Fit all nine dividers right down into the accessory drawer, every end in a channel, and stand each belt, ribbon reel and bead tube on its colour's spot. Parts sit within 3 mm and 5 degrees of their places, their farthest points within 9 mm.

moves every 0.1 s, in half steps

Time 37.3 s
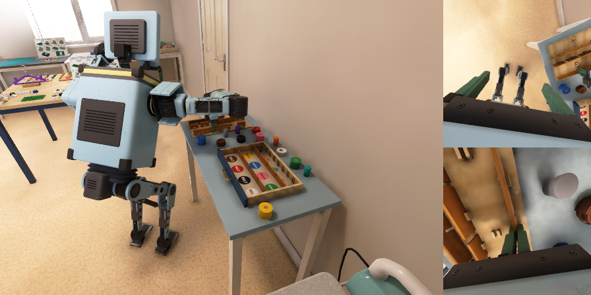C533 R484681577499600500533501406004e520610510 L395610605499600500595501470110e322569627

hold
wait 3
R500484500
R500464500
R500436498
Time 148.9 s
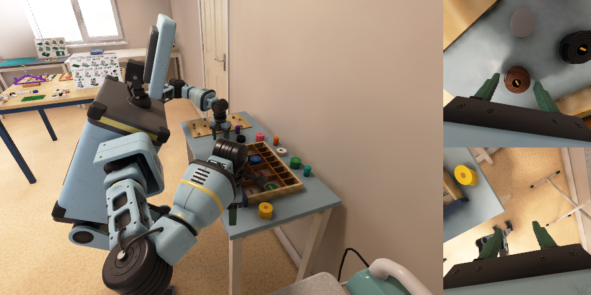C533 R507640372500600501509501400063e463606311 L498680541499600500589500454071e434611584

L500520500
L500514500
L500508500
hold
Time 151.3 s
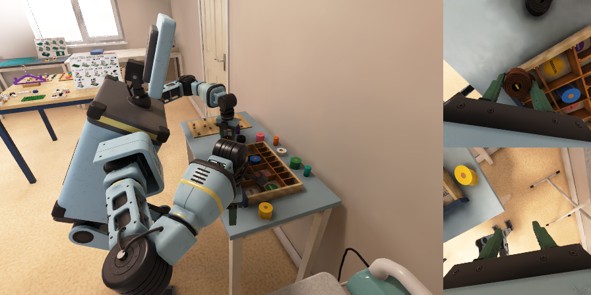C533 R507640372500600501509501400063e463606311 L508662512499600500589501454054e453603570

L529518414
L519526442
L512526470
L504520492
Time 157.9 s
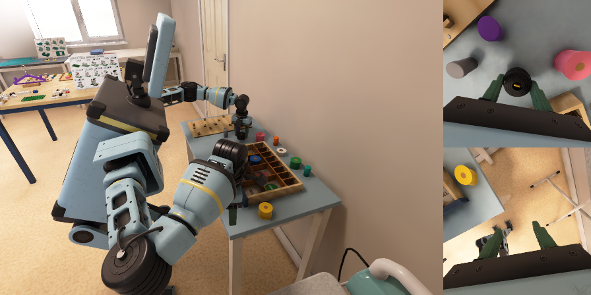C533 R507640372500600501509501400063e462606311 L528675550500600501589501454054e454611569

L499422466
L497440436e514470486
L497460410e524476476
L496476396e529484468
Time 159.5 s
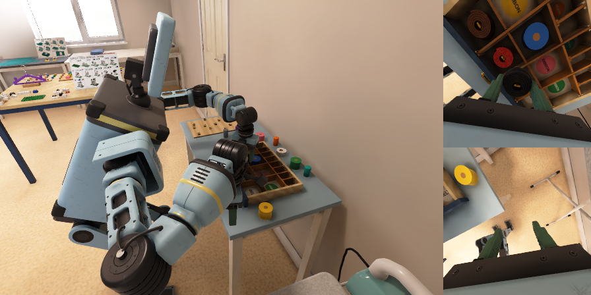C533 R507640372500600501509501400063e462605311 L526661469499600500589501454054e477604527

L499532440
L500532472
L500522492
hold
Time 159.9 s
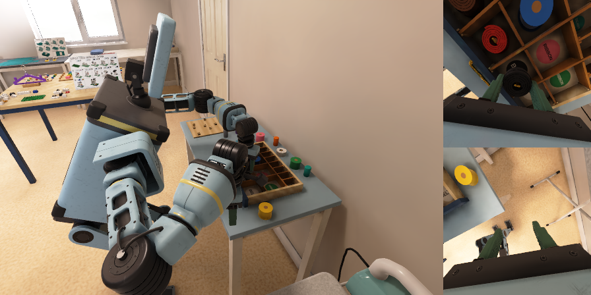C533 R507640372500600501509501400063e463606311 L525667458500600500589500454054e479607520

hold
L500500500
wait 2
L500512500500498500500
L500524500
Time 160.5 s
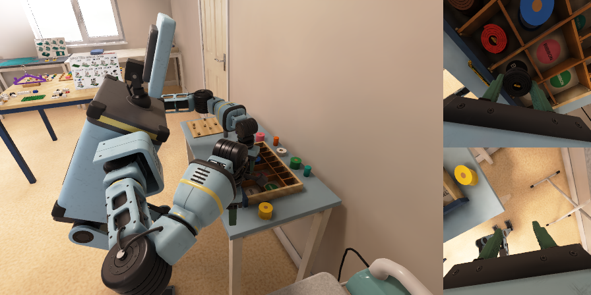C533 R507640372500600501509501400063e462606311 L525668458500600500589500454054e479608520

L500536500
L500544500
L500542500
L500532500
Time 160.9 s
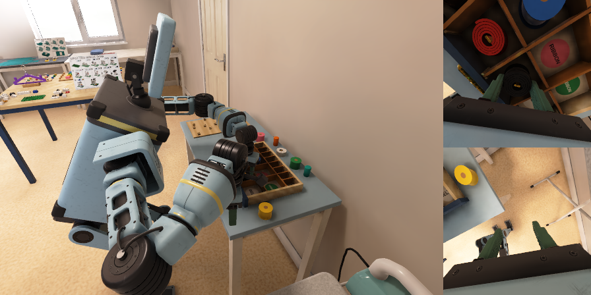C533 R507640372500600501509501400063e462606311 L525676458500600500589500454054e479613519

L500520500
L500512500502500500510
L500506500502500500509
L500504500500500500500
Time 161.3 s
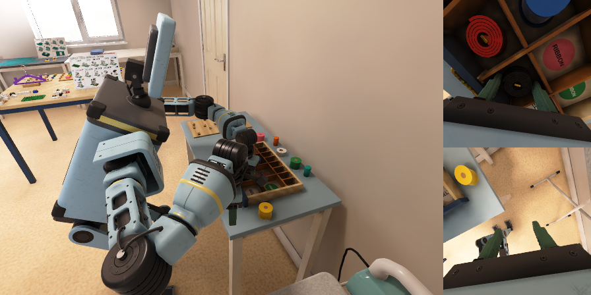C533 R507640372500600501509501400063e462606311 L525680458500600501589501454064e479614519

hold
L500500500
hold
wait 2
R496500514 L500482500e500482502
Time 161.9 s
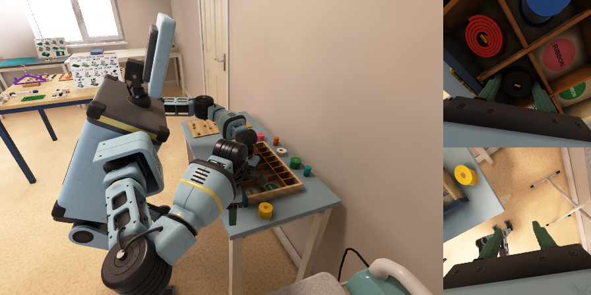C533 R507640372500600501509501400063e462606311 L525680458500600500589501454063e479615519

R490502530 L498462500
R485502550 L498436500
R481502562 L496422500
R483502554500500502500 L498430500
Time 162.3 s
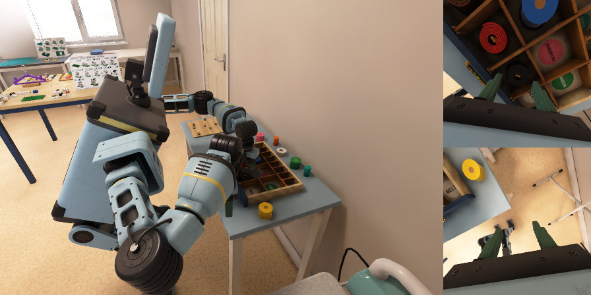C533 R504640381500600501509501400063e469604315 L525668458500600500589500454063e479607520

R489502538 L498452500
R494500520 L498476500
hold
hold
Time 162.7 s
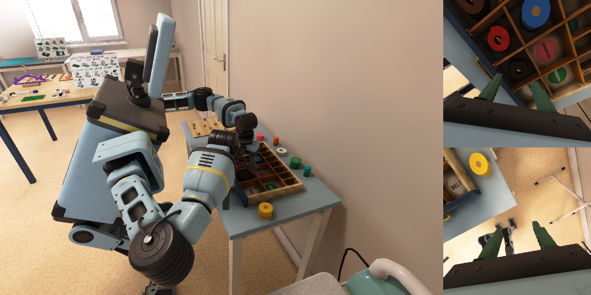C533 R502640387499600501509501400063e473603317 L524662458500600501589501454063e479604520

L502500500
hold
B501500499
B508497491
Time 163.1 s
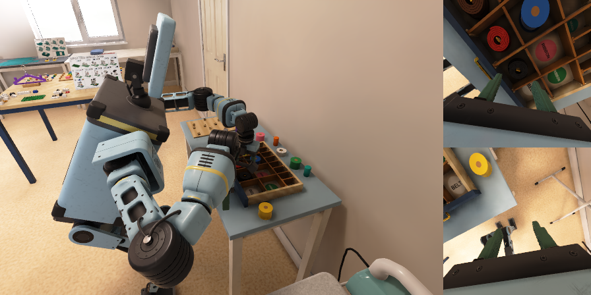C533 R502640386499600501509501400063e473603317 L525662458500600501589500454063e479604520

B520492475
B533486457
B544481443
B550478436
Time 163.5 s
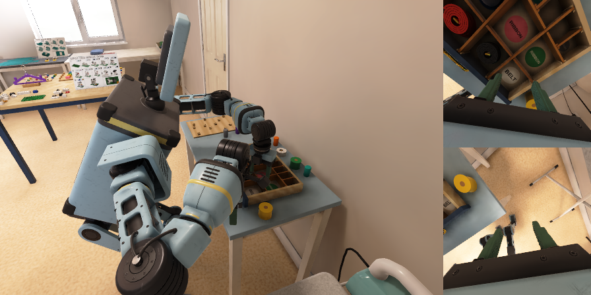C533 R510640369499600501495501400063e471603307 L542662437500600500582500442063e500604508

B551478435
B547480440
R498500500 B539483449
B527488464
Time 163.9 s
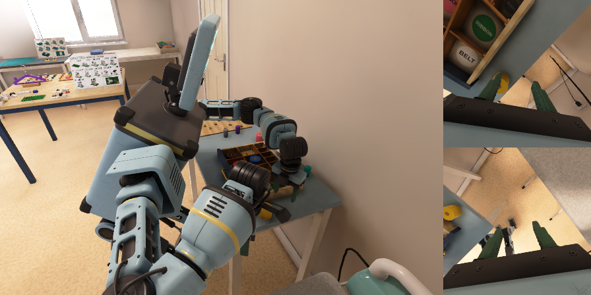C533 R517641347499600501478501402063e467603291 L560662408499600501571501429063e532604483

B513494482
hold
hold
hold
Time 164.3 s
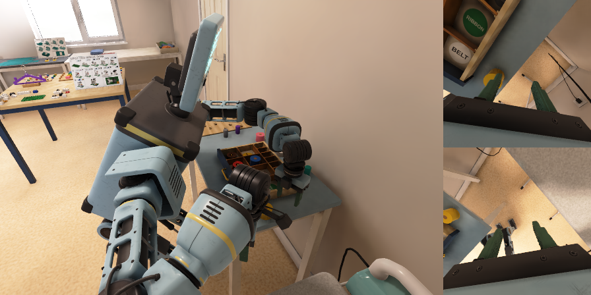C533 R516640345499600501476501403063e466603288 L560661406500600501570500428063e537604479

hold
hold
hold
hold
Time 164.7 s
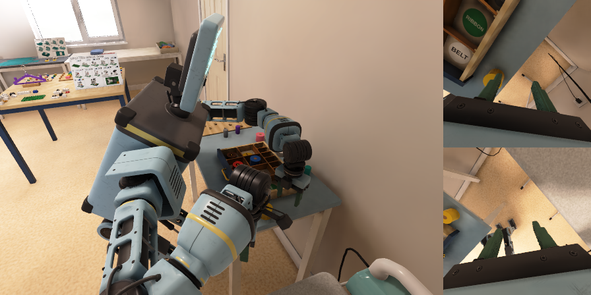C533 R516640345499600501477501403063e466603288 L560662406500600501570501428063e537604479

L488502502500498500507
L474506504500494500500
L454510509500490500500
L438514513500488500500
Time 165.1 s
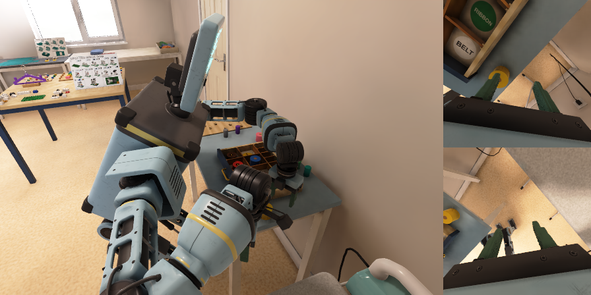C533 R517641345499600501477501403063e466603288 L555663407500600501572500431070e537605481

L434522513500488500500
L440528511500488500500e502506522
L460530509500492502500
L480526504500496502500
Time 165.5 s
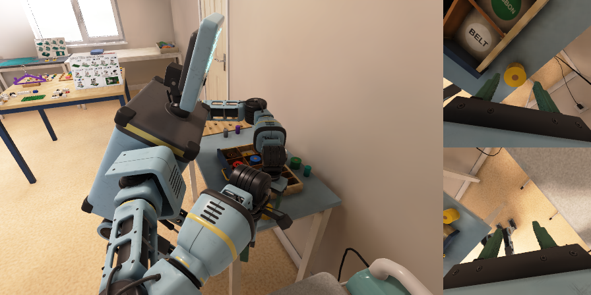C533 R516640345499600501476501403063e466603288 L543669409500600500578500437070e538606486

L494518500
L500508500
hold
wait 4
L498500498
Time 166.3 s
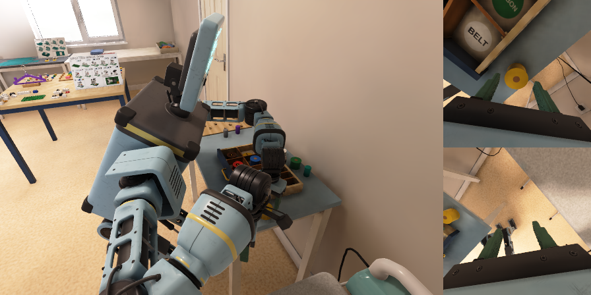C533 R516641345499600501476501403063e466603288 L542671409499600500578501438070e538608486

hold
hold
hold
L500510500
L498520498
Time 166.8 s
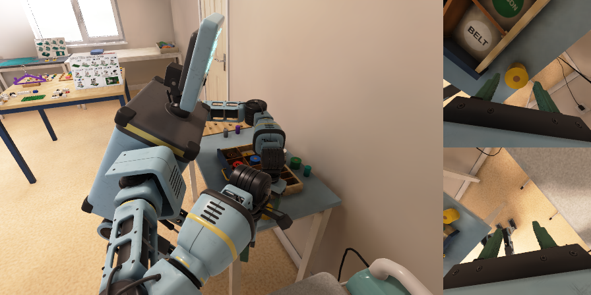C533 R516640345499600501476501403063e466603288 L542671409500600500578501438070e538608486

L498528498
L498530498500500498500
L498528500
L498522500
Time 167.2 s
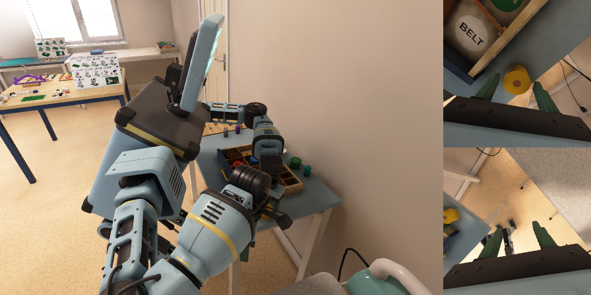C533 R517641345499600501476501403063e466603288 L542677409500600500578500437070e538612485

L500516500
hold
L500502500
L500500500500500500480
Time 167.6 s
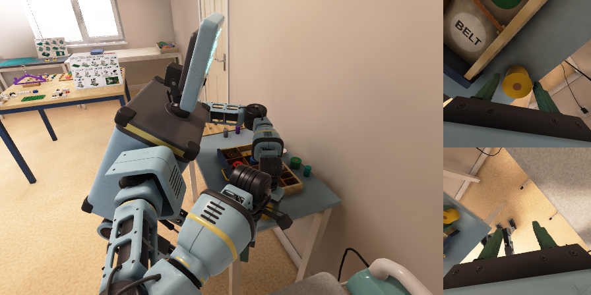C533 R517641345499600501476501403063e466603288 L541679409500600500578500438070e538613485

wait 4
L500500500500500500496
hold
hold
L500484500
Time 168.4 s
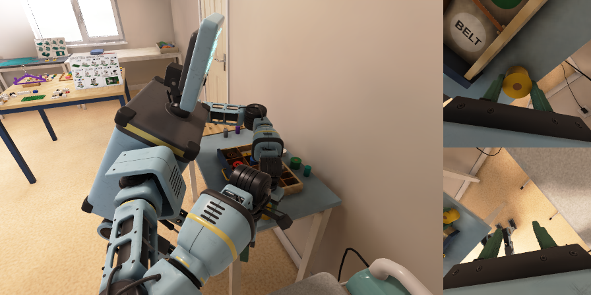C533 R517641345499600501476501403063e466603288 L541679409500600500578500437053e538613485

L500464500
L500438500e502464504
L498420504e500450508
L498422528500498500500
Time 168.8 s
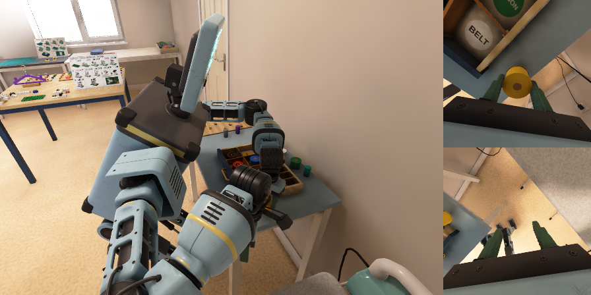C533 R516641345499600501476501403063e466603288 L541667409500600500578500438053e538606486

L497436556500494500500
L493460584500492502500
L494474600500492502500
L494490606500492502500e490488606
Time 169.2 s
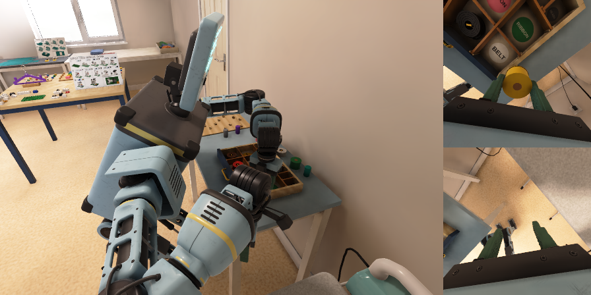C533 R517641345499600501476501403063e466603288 L540657425500600500581500441053e538601503

L494496606500490500500
L492498608502490500500
L492498608502490500500
L494500606500492502500
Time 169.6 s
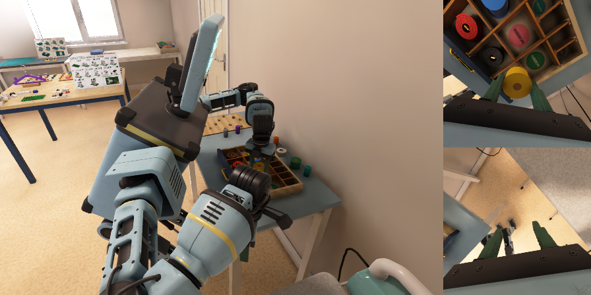C533 R517640345499600501476501403063e466603288 L538657448501600500585500447053e532600525

L494502608500492502500
L492502608502490500500e444502599
L492500608502490500500e436502595
L494498606502492500500e429504589
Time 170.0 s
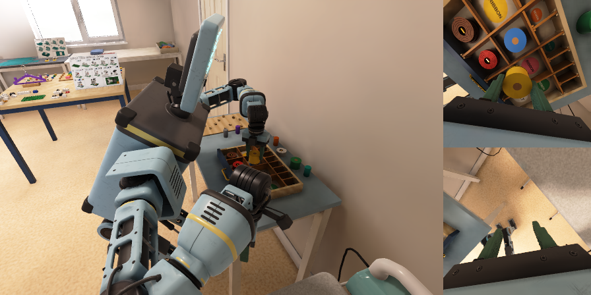C533 R516641345499600501477501403063e466603288 L537657472500600500588500453053e520602547

L494500608500492502500e421508583
L494504608500490502500e415508577
L492508606502490500500
L494516600502492500500
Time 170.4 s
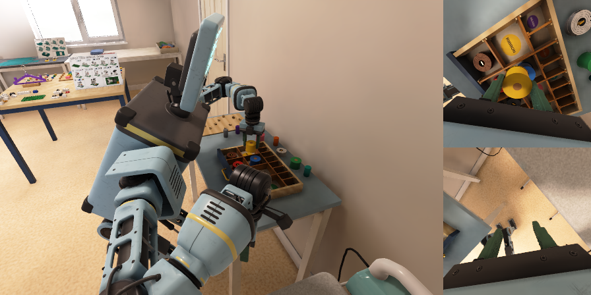C533 R517640345499600501476501403063e466603288 L535657492499600500591500459053e501604564

L493526588500492500500
L497530558
L498530528502498500500
L500520508
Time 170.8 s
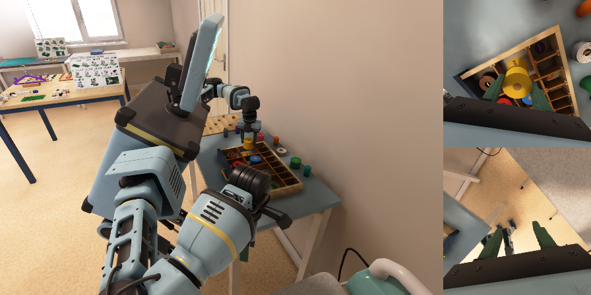C533 R516640345499600501476501403063e466603288 L534663508499600500593500463053e490607571

L502510500
hold
L500500500
hold
hold
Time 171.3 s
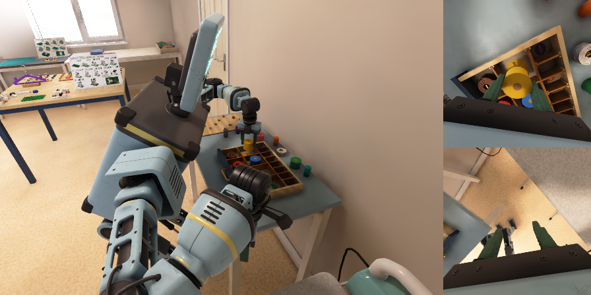C533 R517641345499600501476501403063e466603288 L534665508499600500593501463053e490608571

L500512500
L500526500
L500538502
L500542500
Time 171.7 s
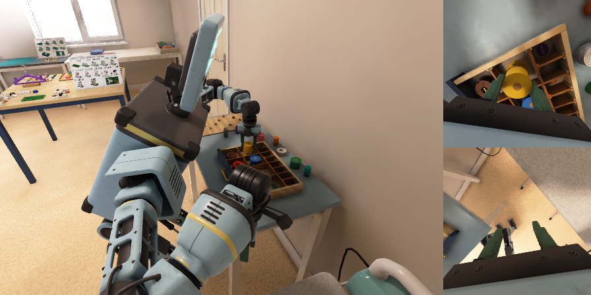C533 R517641345499600501476501403063e466603288 L534670508499600500593501463053e490609571

L500538500
L500532500
L500522500
L500514500500500500510
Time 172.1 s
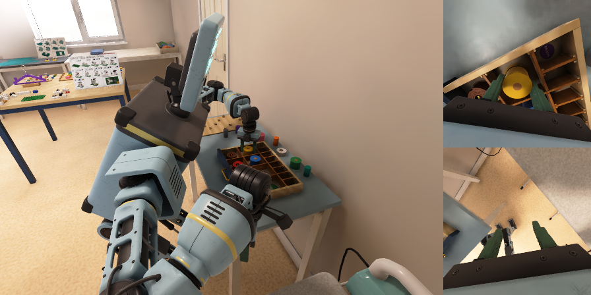C533 R517641345499600501476501403063e466603288 L534676508499600500593501463053e490611571

L500506500498500500509
L500502500
hold
hold
hold
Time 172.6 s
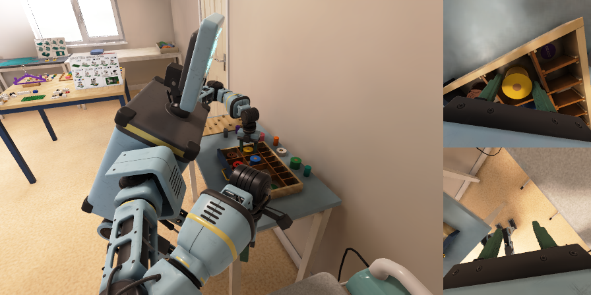C533 R517641345499600501476501403063e466603288 L534678508499600499593500463062e490612571

L500484500
L500464500
L498442504e494480502
L496430512502500500484e486474508
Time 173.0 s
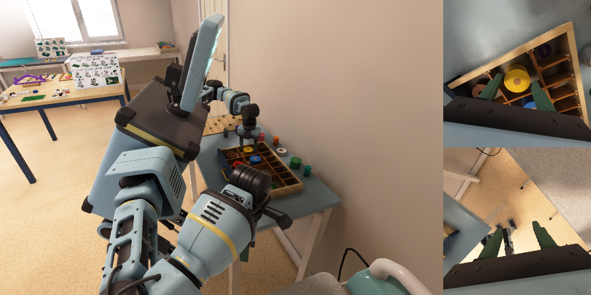C533 R517641345499600501476501403063e466603288 L534673508499600499593500463062e489609571

L493436542500498500500
L487454574500496500500
L486474594500496500500
L484486602500496502500
